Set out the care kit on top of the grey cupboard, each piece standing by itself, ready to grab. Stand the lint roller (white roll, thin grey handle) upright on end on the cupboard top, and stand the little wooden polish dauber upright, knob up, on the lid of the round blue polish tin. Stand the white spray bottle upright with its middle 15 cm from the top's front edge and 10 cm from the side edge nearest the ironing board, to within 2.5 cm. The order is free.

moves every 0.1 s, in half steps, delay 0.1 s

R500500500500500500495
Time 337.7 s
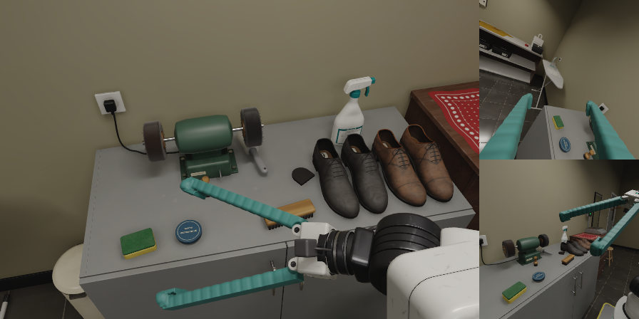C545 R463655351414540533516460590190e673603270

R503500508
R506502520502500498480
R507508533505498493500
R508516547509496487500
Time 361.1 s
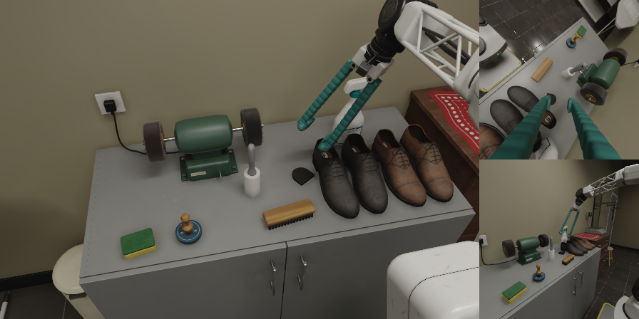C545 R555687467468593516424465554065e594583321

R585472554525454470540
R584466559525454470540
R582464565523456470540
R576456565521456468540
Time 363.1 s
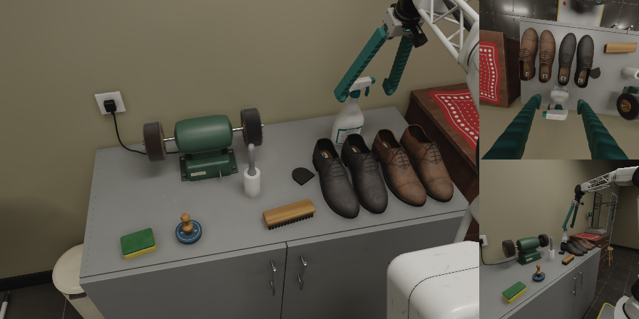C545 R591683499493594532402500480131e595585337

R493584529500498500500
R493584529
R494584527502498500500
R494580527
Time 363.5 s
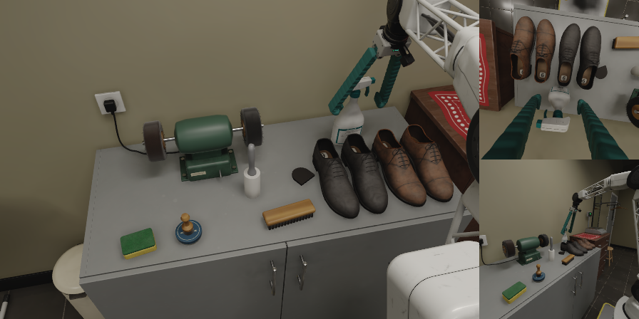C545 R589700505493595532402500479131e595587344

R494576525
R494562521
R495544516502500500460
R499528510
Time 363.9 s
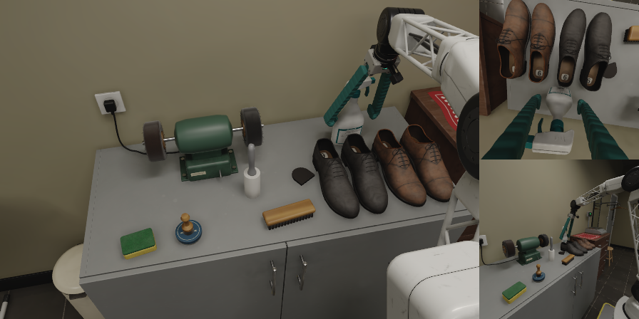C545 R588713509493594532402500479131e595588350

R500512504
R500502500
hold
hold
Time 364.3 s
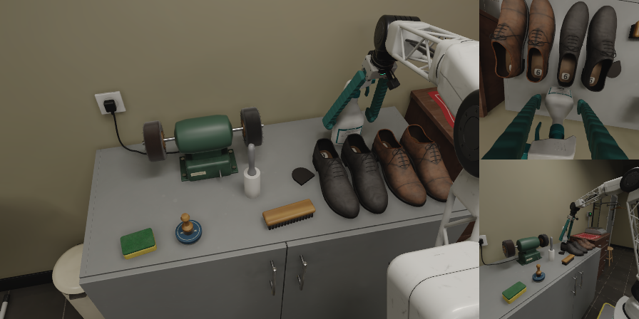C545 R588716510493594533402500479125e595589350

hold
hold
hold
hold
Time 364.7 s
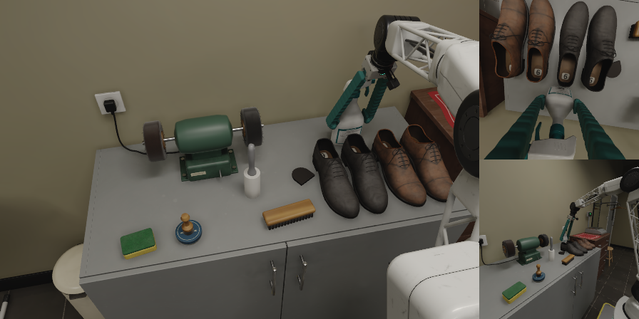C545 R588716510493594533402500479101e595589350

hold
hold
R496488502
R490472505
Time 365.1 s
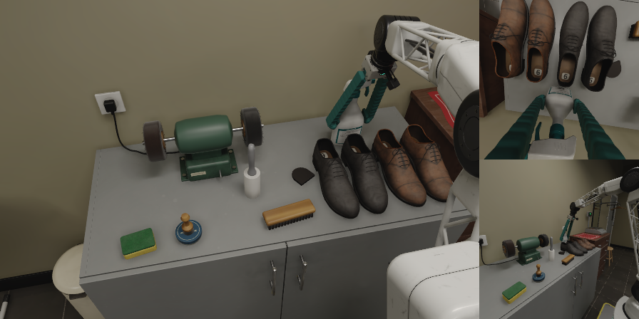C545 R588716510493594533402500479100e594589350

R475444508
R457420510500500500500
R439410510500498500500
R426414507
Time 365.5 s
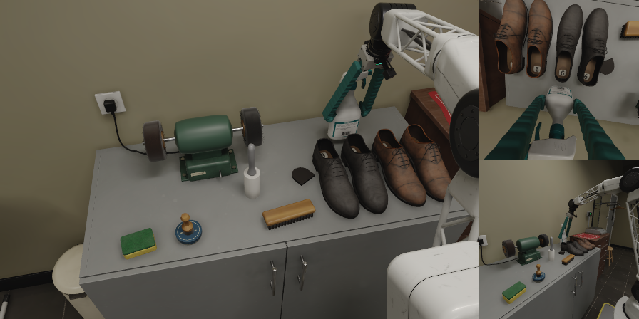C545 R579702512494595531402501479100e592589351

R420418499502494502500
R419420489502492502500
R418420479502492504500
R419420473502490504500
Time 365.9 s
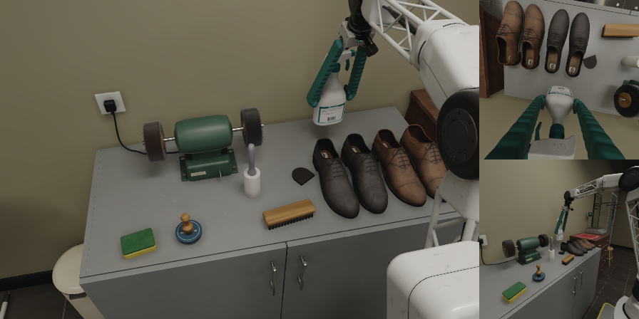C545 R565688511494595532403502475100e587589350

R424420463500488504500
R426424455500488502500
R427428450500488502500
R427430444500488502500
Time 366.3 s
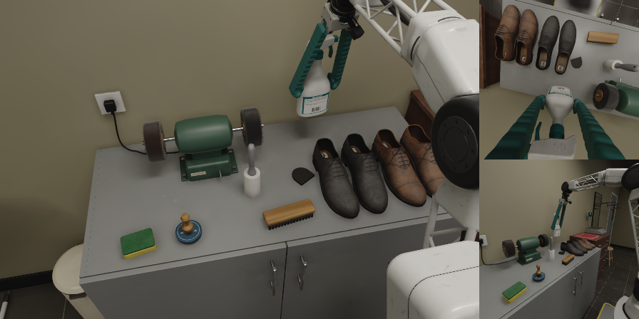C545 R547670502491594532405502467100e584587344

R426436442500488504500
R422440439500488504500
R420450439498490502500
R416456437498494502500
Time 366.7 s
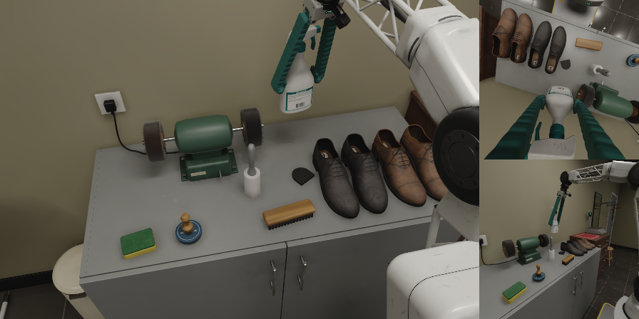C545 R533660491488594531408502461100e582586337

R412466440
R406476440
R402490443498502504500
R403496445498504502500
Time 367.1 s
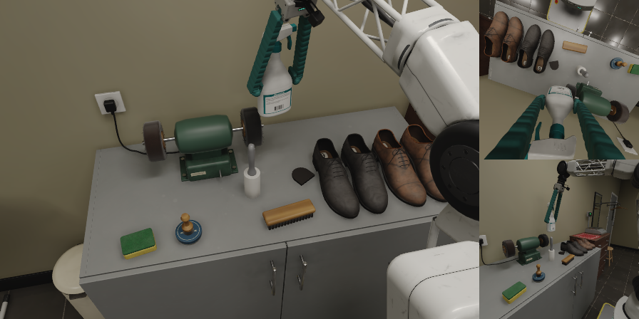C545 R514654479488594531408502460100e579585332

R401504449498506502500
R399512451498506504500
R401518455496506504500
R403520455496506504500
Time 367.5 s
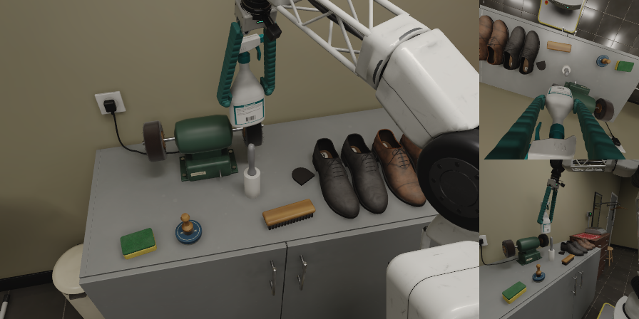C545 R493657468490594532406502465100e573585331

R402528459498504504500
R402530457498504504500
R404532457
R406536458498498502500
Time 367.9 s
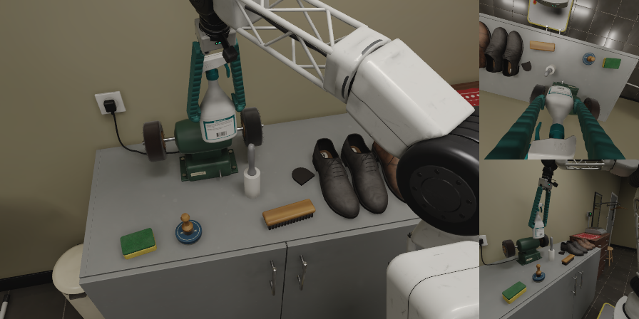C545 R469664458491594532405502470100e565587331

R406540458498494502500
R408542458498492502500
R410542456498490504500
R412544456496490504500
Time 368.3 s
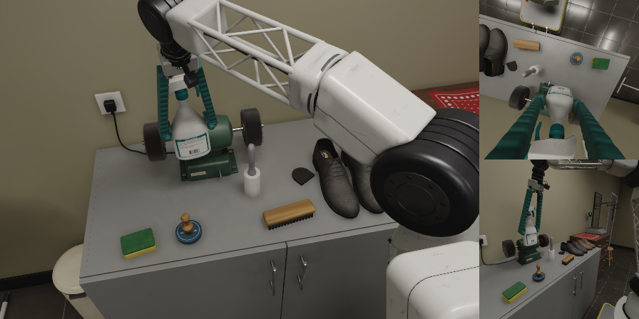C545 R450674450490594532406502465100e558588332

R412546456498488502500
R414548456498488502500
R413548454498488502500
R415548452498488502500
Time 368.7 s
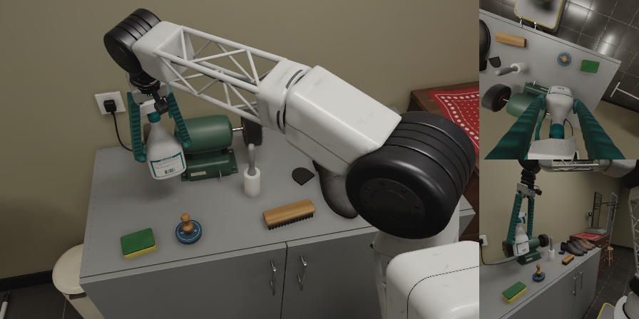C545 R433683441488594531409502459100e549590333

R415550452498488502500
R419548449498490502500
R419550449498492502500
R421550447498494502500
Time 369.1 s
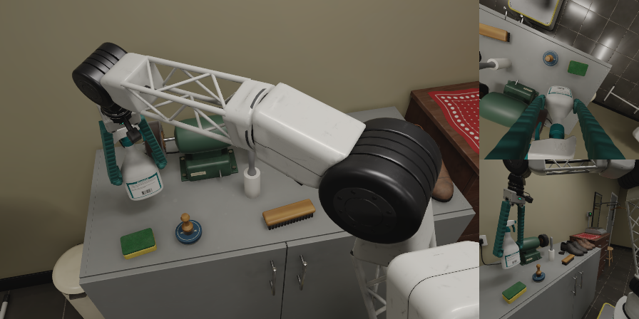C545 R415695431486594530412502453100e540593333

R425550449498494502500
R431550452
R444546459
R457542468498498502500
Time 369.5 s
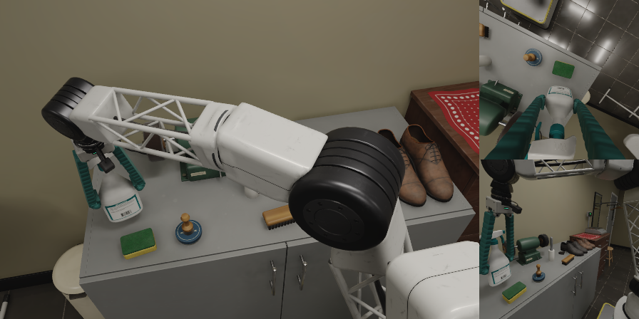C545 R398708420485594530413501451100e530597332

R476528482
R489514491
R500506498
hold
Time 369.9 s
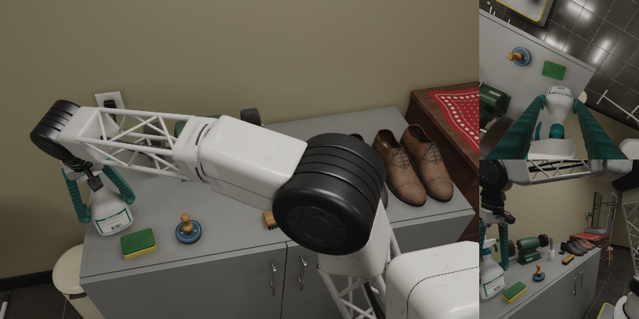C545 R395713417484594529413501450100e528597332

hold
hold
hold
R500496498
R500500498
